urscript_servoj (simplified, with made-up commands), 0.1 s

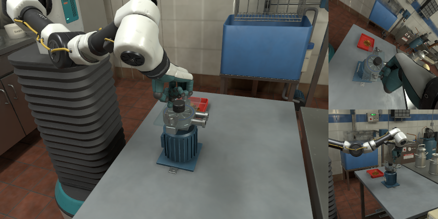R joints 67 27 50 54 -109 -70, 595 -375 231, 0 3 -100, 37 93 3, 0, tips 21 44 80, 17 47 124, 6 44 75, -10 40 66, -22 39 60. Torso joints 340. Base. Camera 754 -887 552, -28 80 -53, 96 29 -6
servoj([1.1684, 0.4728, 0.8782, 0.9425, -1.9107, -1.2194])
rq_move(255)
set_thumb([0.021, 0.044, 0.080])
set_index([0.017, 0.047, 0.124])
set_middle([0.006, 0.044, 0.075])
set_ring([-0.010, 0.040, 0.066])
set_little([-0.022, 0.039, 0.060])
set_torso([0.340])
set_base([0.000, 0.000, 0.0000])

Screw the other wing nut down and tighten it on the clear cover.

servoj([1.2325, 0.4427, 0.7544, 0.8688, -1.9315, -1.3717])
set_thumb([0.021, 0.045, 0.080])
set_index([0.018, 0.047, 0.125])
set_little([-0.021, 0.039, 0.060])
set_base([0.000, 0.000, -0.0002])
